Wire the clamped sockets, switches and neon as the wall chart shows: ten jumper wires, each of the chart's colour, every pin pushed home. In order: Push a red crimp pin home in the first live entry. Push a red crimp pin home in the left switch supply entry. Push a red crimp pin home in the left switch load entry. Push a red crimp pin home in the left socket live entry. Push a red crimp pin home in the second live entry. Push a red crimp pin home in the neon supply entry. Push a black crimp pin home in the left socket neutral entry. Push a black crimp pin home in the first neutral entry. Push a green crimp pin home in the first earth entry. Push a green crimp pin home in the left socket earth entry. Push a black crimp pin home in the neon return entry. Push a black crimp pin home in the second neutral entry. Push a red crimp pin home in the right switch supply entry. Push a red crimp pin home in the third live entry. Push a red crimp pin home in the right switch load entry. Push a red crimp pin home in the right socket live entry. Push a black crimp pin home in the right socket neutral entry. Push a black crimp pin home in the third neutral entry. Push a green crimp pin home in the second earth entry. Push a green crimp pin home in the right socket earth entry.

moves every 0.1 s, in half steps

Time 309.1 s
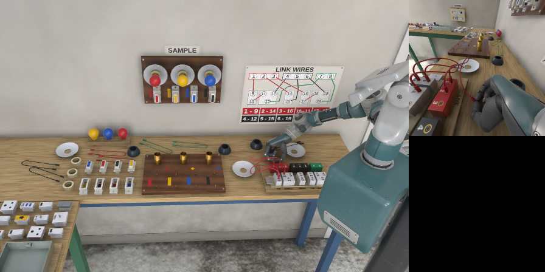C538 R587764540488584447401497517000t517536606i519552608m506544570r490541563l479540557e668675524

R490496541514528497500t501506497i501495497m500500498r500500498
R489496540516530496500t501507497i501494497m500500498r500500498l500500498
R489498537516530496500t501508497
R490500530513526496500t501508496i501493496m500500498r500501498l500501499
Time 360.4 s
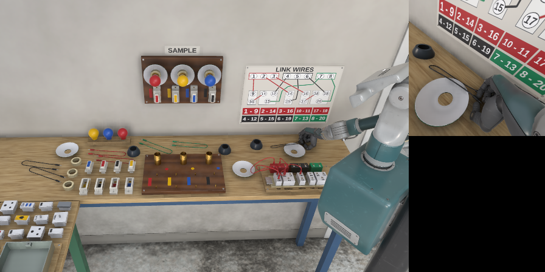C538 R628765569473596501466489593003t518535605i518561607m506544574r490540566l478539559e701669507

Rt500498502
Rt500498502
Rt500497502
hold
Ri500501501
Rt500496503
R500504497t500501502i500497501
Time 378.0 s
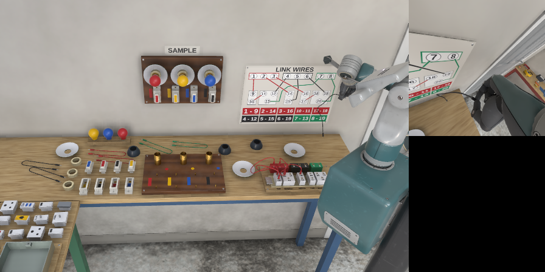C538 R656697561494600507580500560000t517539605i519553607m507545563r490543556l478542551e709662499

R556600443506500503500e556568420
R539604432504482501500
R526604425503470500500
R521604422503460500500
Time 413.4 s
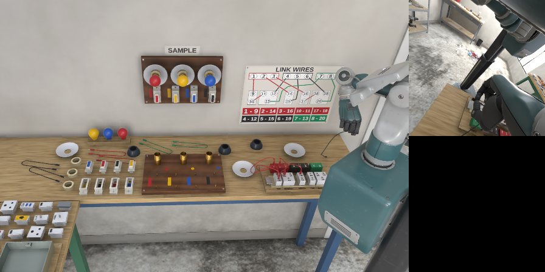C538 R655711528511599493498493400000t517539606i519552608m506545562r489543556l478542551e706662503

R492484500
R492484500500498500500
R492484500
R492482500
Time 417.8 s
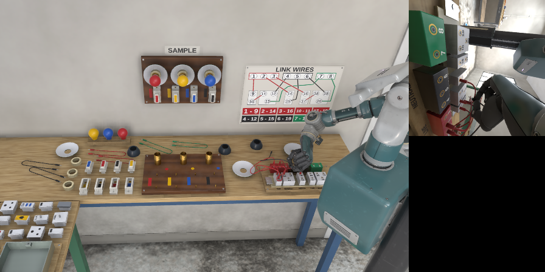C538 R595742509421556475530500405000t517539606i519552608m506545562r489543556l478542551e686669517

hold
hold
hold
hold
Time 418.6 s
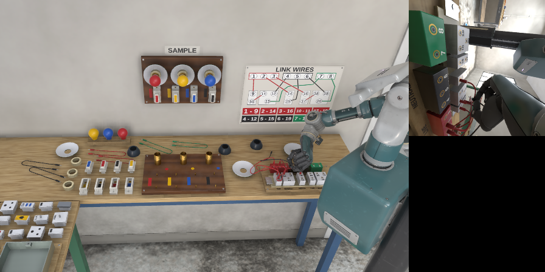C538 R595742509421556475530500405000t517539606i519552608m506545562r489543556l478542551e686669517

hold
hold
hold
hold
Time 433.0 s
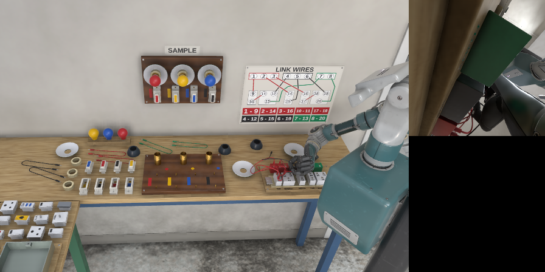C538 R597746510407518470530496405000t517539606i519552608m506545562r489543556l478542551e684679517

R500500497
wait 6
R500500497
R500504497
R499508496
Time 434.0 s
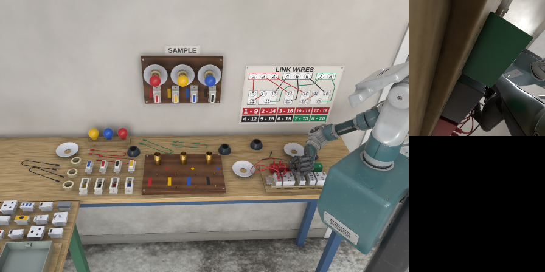C538 R597746510407518469530496405000t517539606i519552608m506545562r489543556l478542551e684679517

R499508496
R500506497
hold
hold
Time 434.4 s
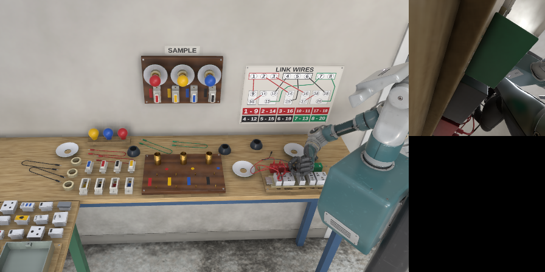C538 R597747509407518469530496405000t517539606i519553608m506545562r489543556l478542551e683680517

R500500497
R500496497500500500500
R499496496
R497496494e493498504
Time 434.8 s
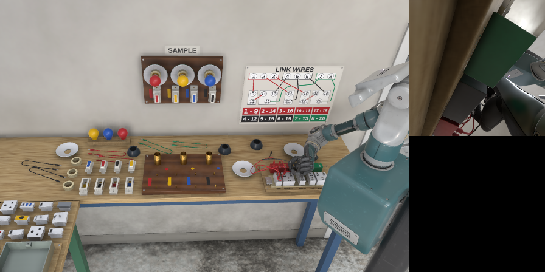C538 R597747509407518469530496405000t517539606i519553608m506545562r489543556l478542551e684679517

R497502494
R499506496
hold
hold
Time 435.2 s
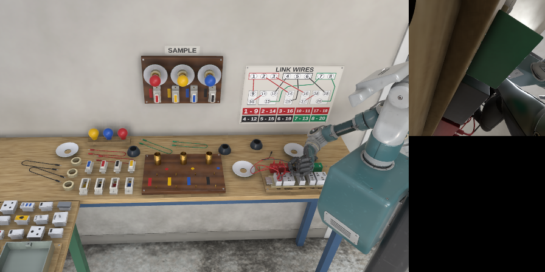C538 R597747509407518469530496405000t517539606i519553608m506545562r489543556l478542551e683679518

R500502497
hold
R500502497
R500504497
R500508497497500500500
R500508497
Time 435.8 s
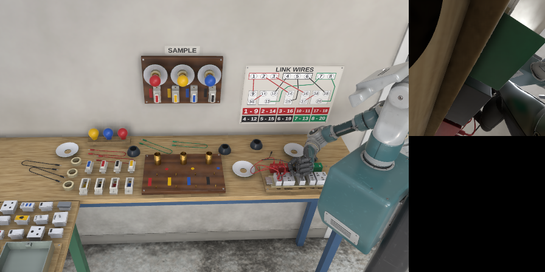C538 R597748509407518469531495405000t517539606i519553608m506545562r489543556l478542551e682680518

R500508497
hold
hold
R501506499
hold
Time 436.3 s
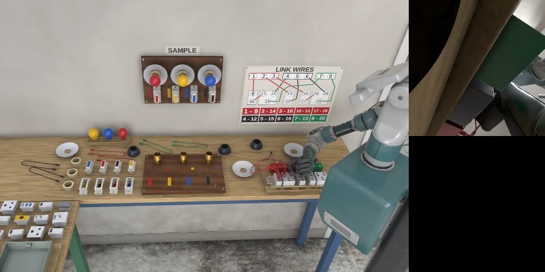C538 R596748509407517469531495405000t516540606i519553608m506545562r489543556l478542551e682680518

R501504499
R501500499499500499500
R501496499496500499500
R501496499496500499500
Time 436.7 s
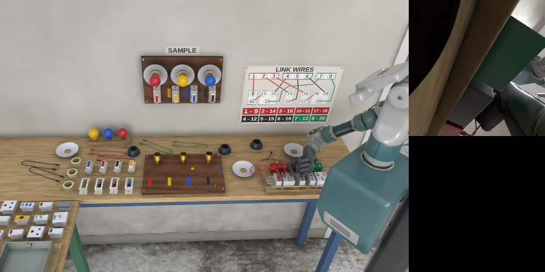C538 R596748509407518469531493405000t517540606i519552608m506545562r489543556l478542551e682680518

hold
R500496497
hold
hold
R500502497504500501500
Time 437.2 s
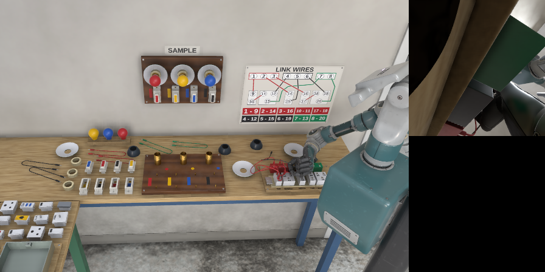C538 R596748509407518468531492405000t517540606i519552608m506545562r489543556l478542551e682680518

R500506497507500501500
R501508499
hold
hold
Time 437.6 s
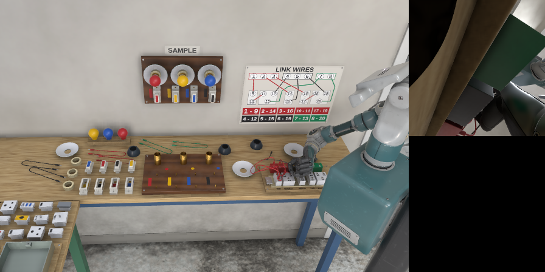C538 R596748509407518469531495405000t516540606i519553608m506545562r489543556l478542551e682680518

R501506499
hold
R501504499t504519486i504481485m500499503r500499502l501499502
R501500499501500499500t502507496i501494495m500499506r500498506l500499503
R501498499504500487500t501497500i499505499m500498507r500499506l501497507
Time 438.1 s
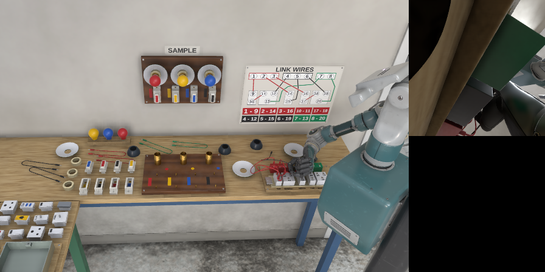C538 R597748509407519469531495405000t517539606i519554608m506544566r490541560l478541553e682680518

R500494500508500474500t501496501i499506500m500499505r500499504l500499504
R499490496514498460500t501495501i499505500m500500503r500500502
R497486494517498449500i499504501m500500502r500500502l500500502
R497486497518498439500t500499500i500501500m500500502e493452510
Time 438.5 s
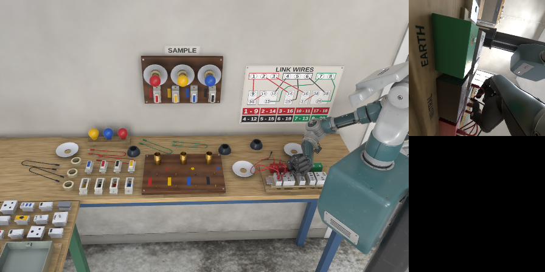C538 R597747509418550472530495405002t518535606i518560608m506543571r490541563l478540558e684673518

R496486499519498435500i500499500m500500502r500500502e479450516
R494488497519496432500m500500502r500500502l501500501e462452521
R496490496521496431500m500500502e448462524
R496492496521498431500r500499501e432470526
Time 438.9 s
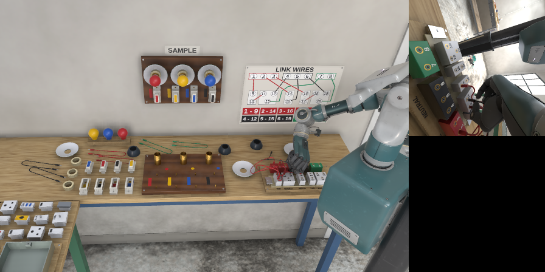C538 R597747510453586480531495405001t518535606i518559608m506543573r490541565l479540559e677664522

R496492496521498431500e421478526
R496494496519498438500e425488522
R496498496517498449500
R496500496511500463500
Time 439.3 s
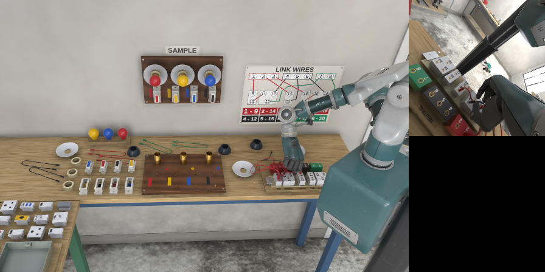C538 R598746510493599492531495405001t518535606i518559608m506543573r490540566l479540559e662660526

R499500496507500473500
Rm500501501
R500500497501500496500
hold
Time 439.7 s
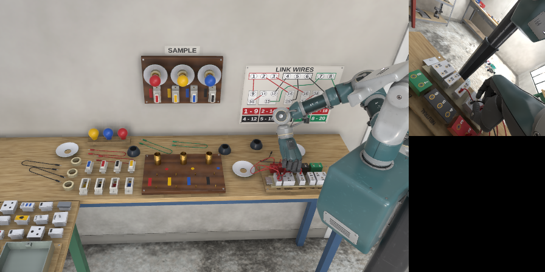C538 R598746510502600495530494405001t518535606i518559608m507544574r490540566l479540559e656659527

Rm499500501
hold
hold
R501502496t500504500i501495500
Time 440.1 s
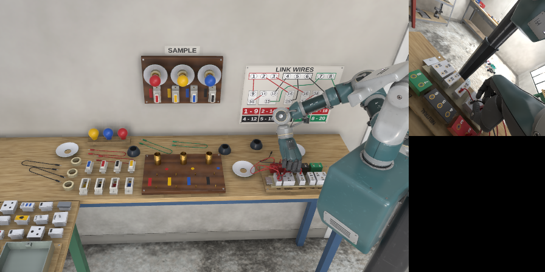C538 R598747510501600495530494405001t518535606i518559608m506543574r490540566l479540559e655659527

R501506496
Ri501495500
R500502497t500502500i500495499
Rt500503500i500495499
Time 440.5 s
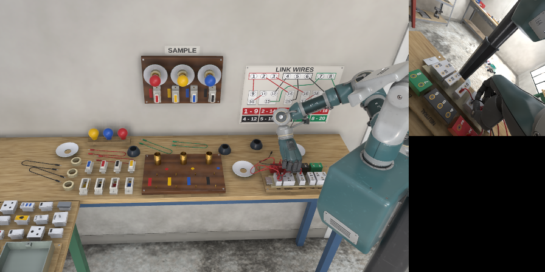C538 R598747510501600494530494405000t518539607i519553608m506543574r490540566l479540559e655659527

R500502497i501495499
R500504497t500501500i500499500
R500508497t501510494i502490493m501500499r500500499l500500499
R500516497t503520486i504481485m501500497r500500497l500500498
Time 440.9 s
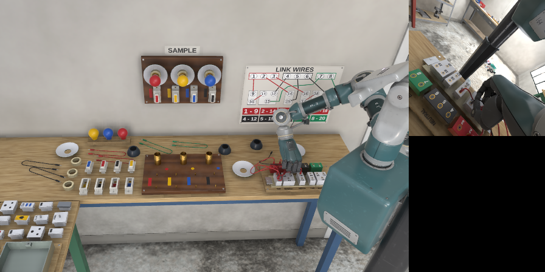C538 R598748510501600495530494405000t518540606i519552607m506543574r490540565l479540559e655659527

R500526497t505526479i506475478l501500497
R500532497i506476480m500500497r500500497
R501534499t504525482m500500497r500500497l501501498
R501530501t504524483i505476482m500500497l500500498
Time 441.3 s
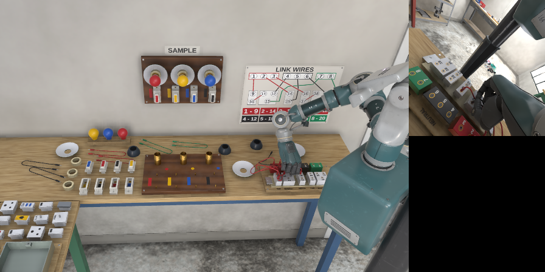C538 R598750509501600494530494405000t518542603i519553605m507544570r490540561l479540555e654661527

Ri505476483m500500497r500500497l500500498
R503528500t504523485i505476484m500500497l500500498
Rm500500497r500501497l500501498
Rm500500497l500501498
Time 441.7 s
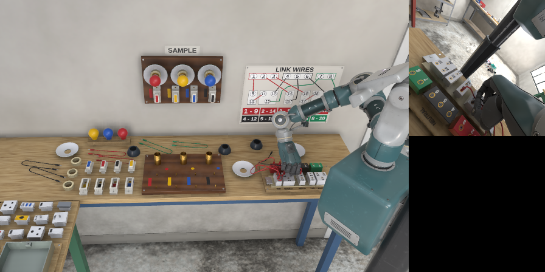C538 R598750509501600495530494405000t518542602i520553604m507544566r490540558l478541553e654661527

Rm500500497r500501498l500501498
R503528500m500500497r500501498
Rm500501498l500501499
R503530500i505476485r500502499
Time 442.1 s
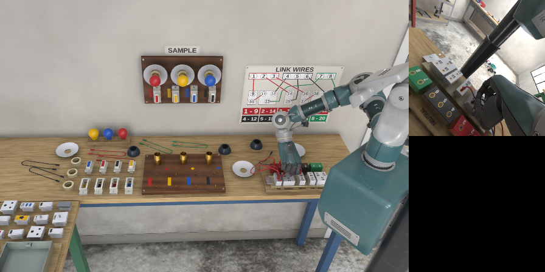C538 R598750509501600495530494405000t518542602i520553604m507545563r490542556l478542551e654661527

hold
hold
R503514500
R503502500
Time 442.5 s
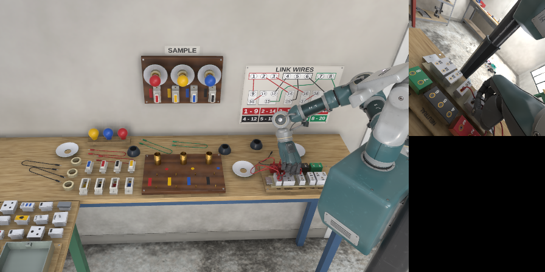C538 R598750510501600495530494405000t518542603i519553605m507545563r490543556l478542551e654661527

R503496500
R501492499t504523483i505476482
Rt504524482i506476481
hold
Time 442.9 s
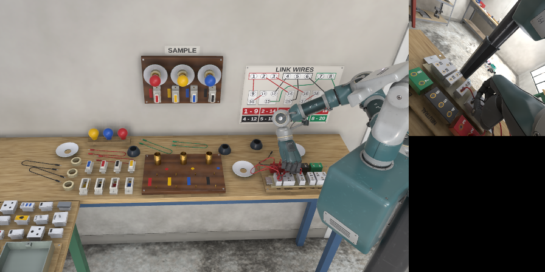C538 R598749510502600495530494405000t518541605i519552607m507545563r490543556l478542551e655660527

hold
hold
R500498497
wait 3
Rt504522483i505478482m500500501r500500501
Rt502511492i503489491m500500502r500498503l501498502
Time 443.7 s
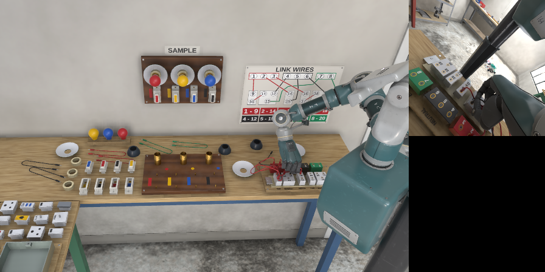C538 R598749510501600494530494405000t518541605i519553607m507545563r490543556l478542551e655660527

Rt500497500i500503499m500500506r500498505l501499505
Rt500491502i499508500m499499510r500498508l501498505
Rt500491502i499509501
Rt500492501i499508501r500500504l500500502
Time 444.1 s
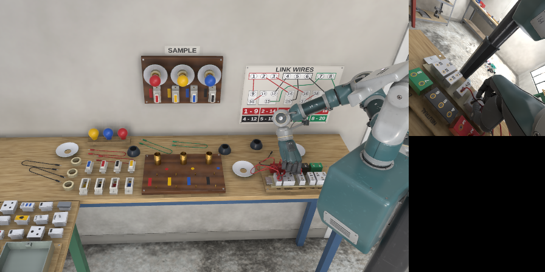C538 R598749510501600494530494405004t518533607i518561608m506544573r490540564l479540556e655660527

Rt500498500i500502501m500500503r500500502l500500502
hold
R501488499500498500500l500500502
R500468503500496500500m500500502
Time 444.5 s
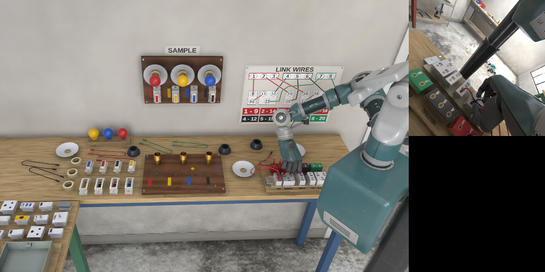C538 R599747510501600494531494405006t518532606i518562608m506544575r490540566l479540559e655660527

R494452517499486501500m500500501l500500501
R486448537497472503500m500500499l500499501e473478502
R481458551496464504500m500500499e459478502
R479474555496462504500e456492502
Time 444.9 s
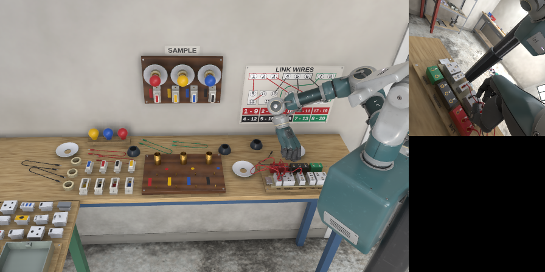C538 R596738519500600492549493413005t518532606i518562608m506544574r490540566l478539560e651655527

R483488548497466503500e459502502
R489492534499474501500
R494496517500484500500
hold
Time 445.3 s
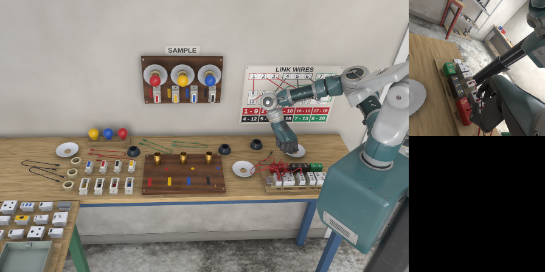C538 R593736525500600490563492422005t518532606i518562608m506544574r490540566l478539560e645655528

R499500499500498500500
hold
hold
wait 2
R497500509500492500500
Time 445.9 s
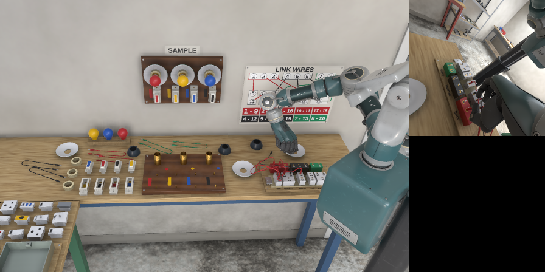C538 R593737525500599490563492423005t518532606i518562608m506544574r490540566l478539560e644655528

R492500523499484501500
R486502537497474503500
R482504547496466501500
R479520561494456500500
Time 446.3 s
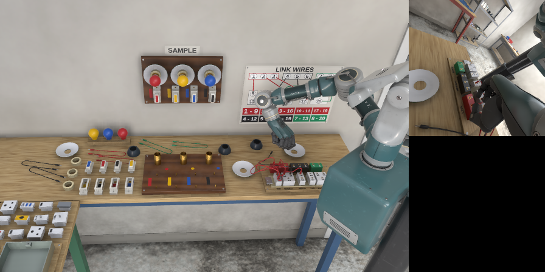C538 R591737533501599487576491436005t518532606i518562608m506544574r490540566l478539560e637657527

R476538569493452501500
R479556561494456500500
R486562545497466500500
R492556526499480501500
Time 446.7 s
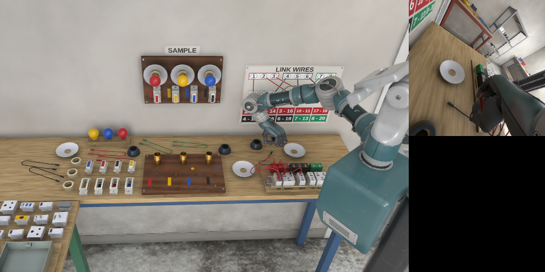C538 R586748546505598483592489462005t518532606i518562608m506544574r490540566l478539560e623666525

R497540511501490501500
R499520501
R500506497
R500500497
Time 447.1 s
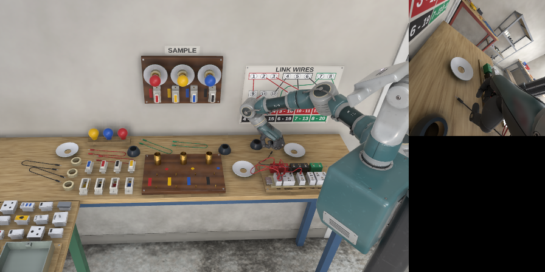C538 R586753547505598483593489466005t518532606i518562608m506544574r490540566l478539560e620670524

hold
hold
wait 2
R501508501510498496500t500499500i499501499
R503520506523494491500
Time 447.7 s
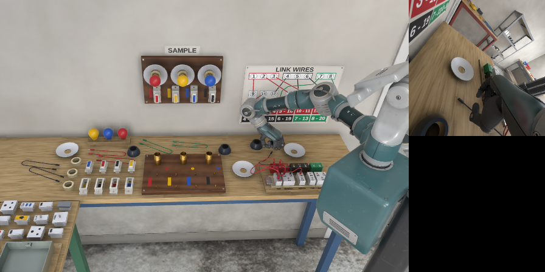C538 R586754548506599486593489466005t518532606i518562608m506544574r490540566l478539560e619670524

R503532508534490488500
R504540513539490486500t500499500i500501500
R504538510532492490500
R501530504520496494500
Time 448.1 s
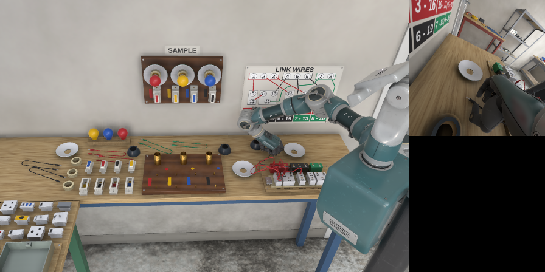C538 R587762552515598511595489470007t517531606i518563607m506544574r490540566l478539560e616672522

R501520501511498497500
R500514500e496524496
hold
R503504497
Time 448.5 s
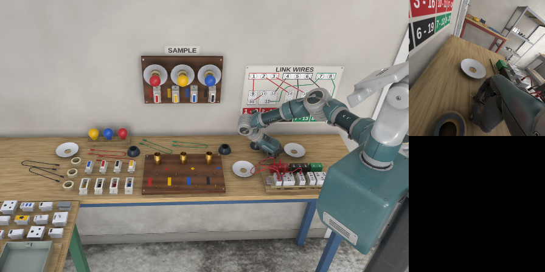C538 R587765553516598516595490470006t518532605i518563608m506544574r490540566l478539560e615675521

hold
Rt500498502
Rt500501502i500498500
R503500497t500504501i500495500
R503498497
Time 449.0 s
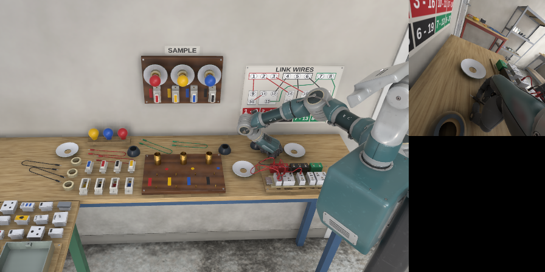C538 R587765553515598516595490470003t518534606i518560608m506543574r490540566l478539560e615675522

R503498497t500503501i501495500
Ri501495500
Rt500501500i501495500
Rt500502500i500495500
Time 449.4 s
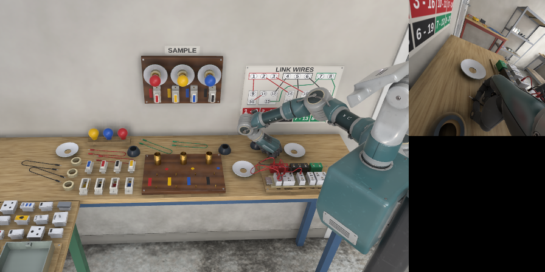C538 R587765553516598515595490470000t518536606i519555608m506543574r490540566l478539560e615675522

Rt500503500i500496500
Rt501503498i501495497m500500499l501500499
Rt502514491i503486489m500500497r500500498l501500498
R500498497t502518487i504483486r500500497l501500497
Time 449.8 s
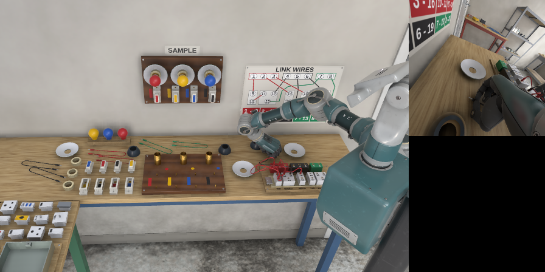C538 R588765553516598515595489470000t518538606i519553608m506543573r490540565l479539559e615675522

R500494497m500500497
R500488497t503519488i504482487m500500497r500500497l500500497
R500480497t502515491i503485491m500500497r500500497
R500474497t502512493i503488493m500500497r500500497l501501498
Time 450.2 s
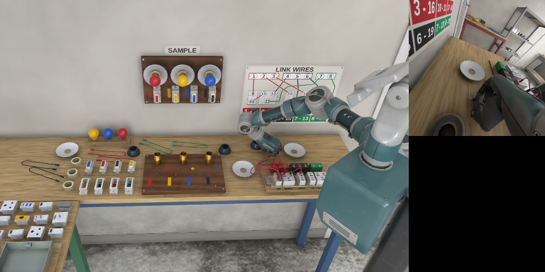C538 R587763553516598515595490470000t518538606i519552608m506544569r490540561l479539555e616673522

R500470497t502513493i503487492m500500497r500500497l501501498
R500472497m500500497l500501498
R499482496m500500497r500501497l500500498
hold
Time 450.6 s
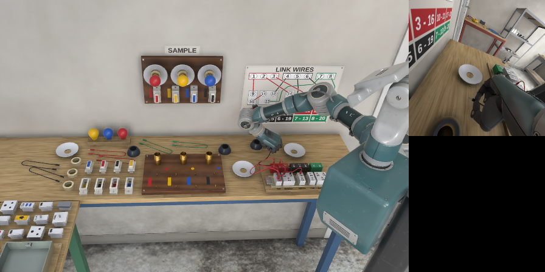C538 R587757553516598515595490470000t518538606i519552608m506544565r491540558l479540553e617670523

Rt502514492m500501498l500501498
hold
Rm500501498r499501499
hold
hold
Rr500502499l500501500
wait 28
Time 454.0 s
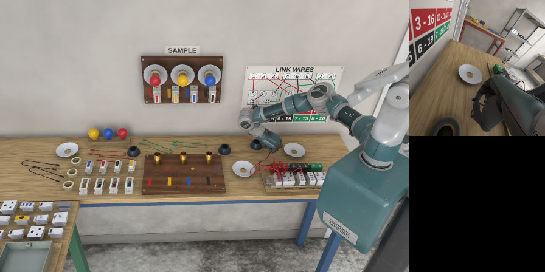C538 R587758553516598515595489470000t518538606i519552608m506545562r490543556l478542551e617670523

hold
hold
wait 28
R503476494499502501500
R504452493494506503500
